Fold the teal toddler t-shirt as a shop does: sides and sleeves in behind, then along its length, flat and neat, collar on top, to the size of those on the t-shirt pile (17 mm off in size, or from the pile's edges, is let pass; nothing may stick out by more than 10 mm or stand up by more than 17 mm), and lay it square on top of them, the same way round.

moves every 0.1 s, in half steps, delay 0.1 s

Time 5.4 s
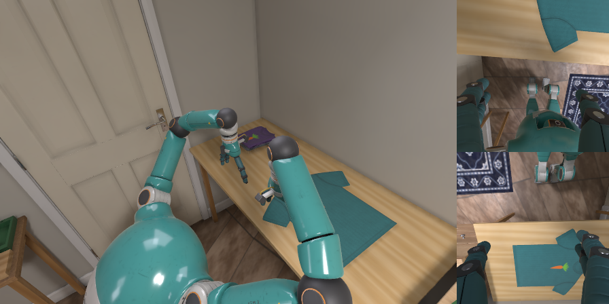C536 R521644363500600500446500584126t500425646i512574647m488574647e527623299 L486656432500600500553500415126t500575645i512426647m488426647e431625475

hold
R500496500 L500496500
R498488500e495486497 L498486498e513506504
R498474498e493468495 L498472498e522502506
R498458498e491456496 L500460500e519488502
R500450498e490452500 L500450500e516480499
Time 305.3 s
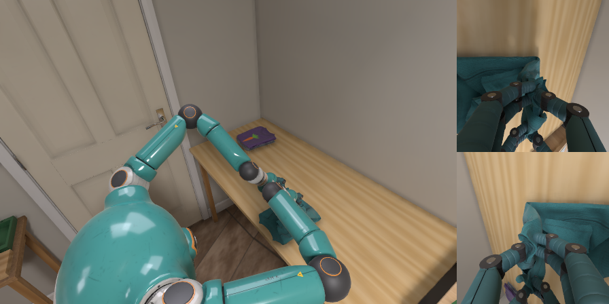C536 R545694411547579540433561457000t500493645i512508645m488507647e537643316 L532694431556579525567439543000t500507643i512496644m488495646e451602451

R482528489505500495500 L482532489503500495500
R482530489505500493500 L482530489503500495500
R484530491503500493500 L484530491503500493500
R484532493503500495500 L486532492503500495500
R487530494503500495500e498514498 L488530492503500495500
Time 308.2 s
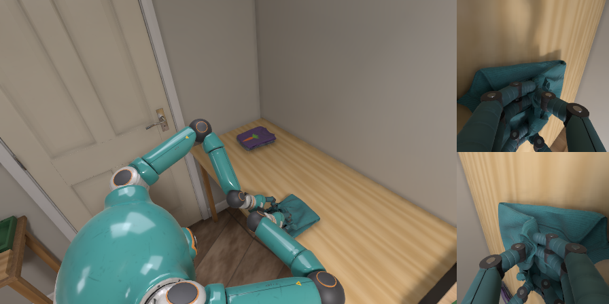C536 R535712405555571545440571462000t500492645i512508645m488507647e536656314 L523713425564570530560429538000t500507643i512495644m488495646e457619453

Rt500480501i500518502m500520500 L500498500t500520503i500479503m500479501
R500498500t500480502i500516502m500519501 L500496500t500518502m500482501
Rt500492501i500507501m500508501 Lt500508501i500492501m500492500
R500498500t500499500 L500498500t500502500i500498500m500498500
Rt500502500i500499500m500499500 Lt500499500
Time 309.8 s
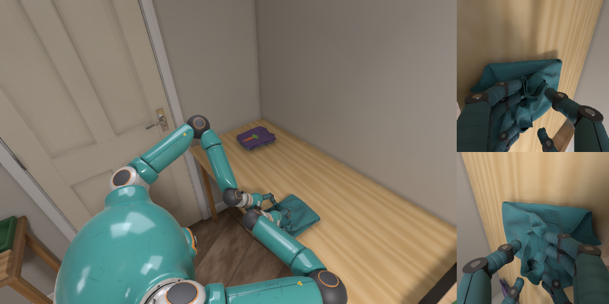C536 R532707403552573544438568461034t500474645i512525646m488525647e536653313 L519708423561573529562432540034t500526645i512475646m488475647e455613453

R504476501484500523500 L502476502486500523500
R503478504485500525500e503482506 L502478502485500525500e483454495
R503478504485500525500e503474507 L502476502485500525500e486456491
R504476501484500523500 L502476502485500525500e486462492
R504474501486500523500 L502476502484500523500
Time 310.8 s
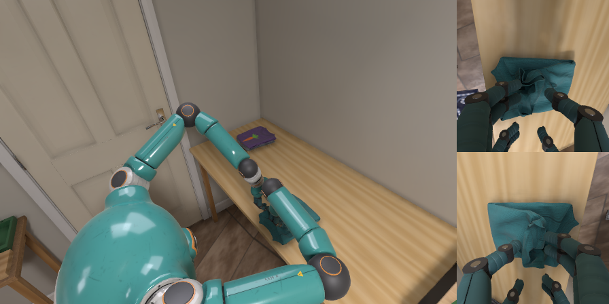C536 R532698403524594525421534449034t500474645i512525646m488525647e537642317 L520699423534593511579466551034t500526645i512475646m488475647e449601452

hold
hold
R507500507500500502500 L509502506499500504500
R515500513499500506500 L518500511495500507500
R520502521496500511500 L525500515491500508500
R525502526496500511500 L530502521491502508500
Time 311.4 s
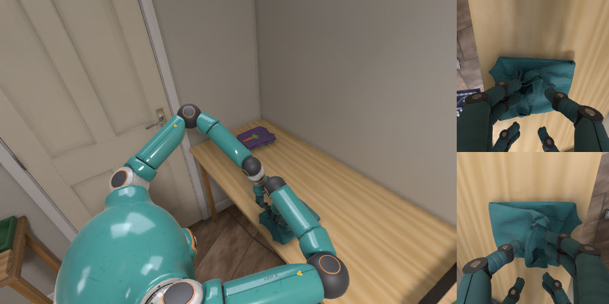C536 R534698405521595525420531449034t500474645i512525646m488525647e537642318 L522699425531595509580470551034t500526645i512475646m488475647e450602452

R526502528496500513500 L533504524490502510500
R528504527494498513500 L537504521490500512500
R528506529493498516500 L537506521488500512500
R528506531493500516500 L537508523488500512500
R528510529494500513500 L537512523490500512500
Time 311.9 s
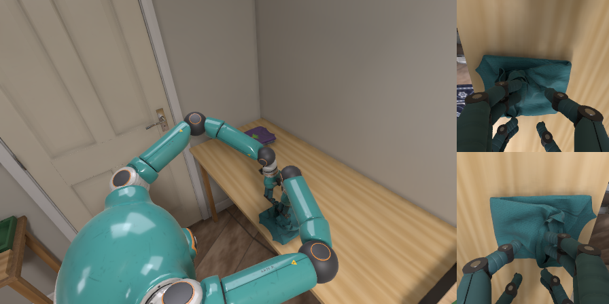C536 R541699413507598519417516447034t500474645i512525646m488525647e535643326 L531700431520598498583484553034t500526645i512475646m488475647e453612453

R526514528494500513500 L537516521490502512500
R522522528494500511500 L536526519492502510500
R519532527494500509500 L532534518494500509500
R514536520493500507500 L523538514496498509500
R509536513495500507500 L514536508497500507500
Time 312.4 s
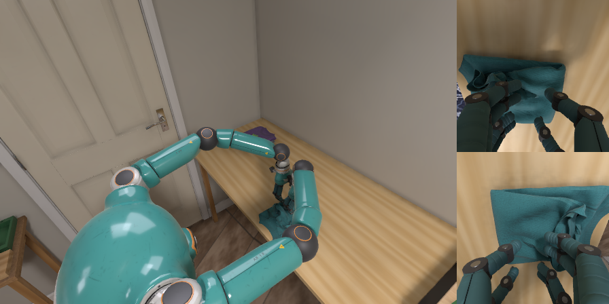C536 R547705421495599513416503446034t500474645i512525646m488525647e528646341 L540707436509599489584498553034t500526645i512475646m488475647e462626448

R503532507 L507534503498500502500
R500530502 L502532502
R500526500 L502526502
R502522500 L500522500
R502516500 L500518500
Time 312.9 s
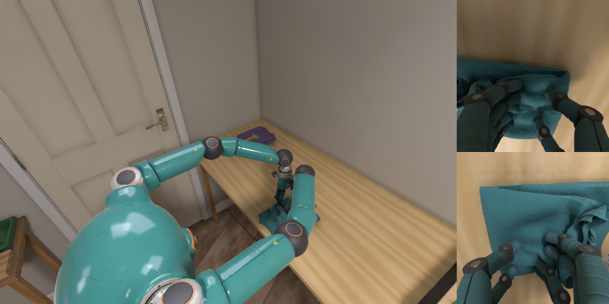C536 R547714422492599512416500446034t500474645i512525646m488525647e523650347 L542716436507599488584500554034t500526645i512475646m488475647e466636443

R500510500 L500514500
R498508500 L500510500
R498508498 L500508500
R498506498 L500508500
R496502499 Li500499501
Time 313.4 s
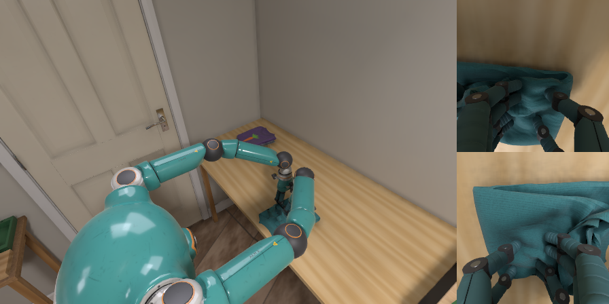C536 R547716422493599512416500446034t500474645i512524646m488525647e523651347 L542718436508599488584500554034t500526645i512476646m488475647e466637443

R491502496i500501501
R486502491
R484502489
R484502491i500502501
R484502491e513496481
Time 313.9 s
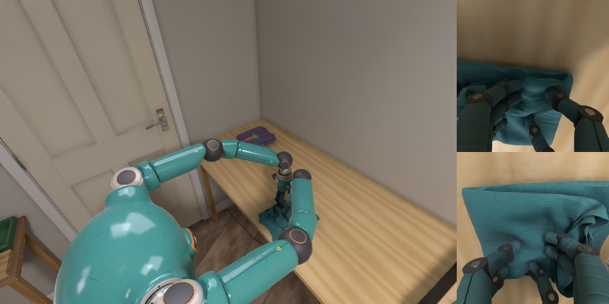C536 R543716420493599512416500446033t500474645i512524647m488525647e526652342 L542718436507599488584500554033t500526645i512476646m488475646e466637443

R482500489 Li500498501
R482500489i500503500
R484502491
R484502491i500504500m500501500
R482502491i500504501 Lt500501501i500497501
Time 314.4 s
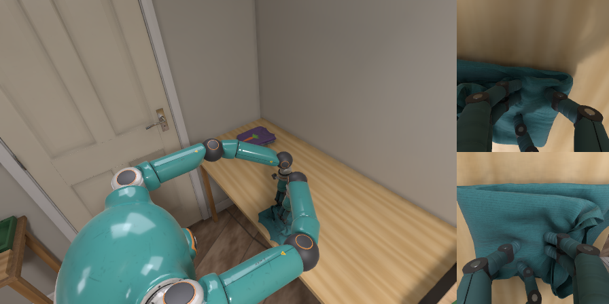C536 R539716417493599512416500446033t500474645i512524646m488524646e528652338 L542718436507599488584500554033t500526645i512476647m488475646e466637443

R482502491
R484502491m500502500
R484504489
R484504489
R484504491t500501500i500504501m500502501
